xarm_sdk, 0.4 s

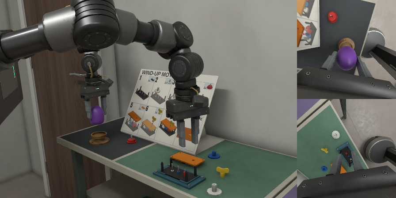R 651 -300 944, 0 0 -100, -97 -25 0, 30. L 408 162 922, 0 -1 -100, -86 -50 0, 58. Camera 404 -1105 1271, 17 96 -23, 98 -18 -6
right.set_servo_cartesian([651.4, -300.0, 943.6, -179.9, -0.1, -75.3])
right.set_gripper_position(236)
left.set_servo_cartesian([408.3, 162.5, 921.9, 180.0, -0.4, -59.8])
left.set_gripper_position(450)

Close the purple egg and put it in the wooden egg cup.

right.set_servo_cartesian([651.5, -299.9, 943.5, -179.9, -0.1, -75.3])
left.set_servo_cartesian([409.3, 162.1, 886.0, 180.0, -0.4, -59.8])
left.set_gripper_position(387)
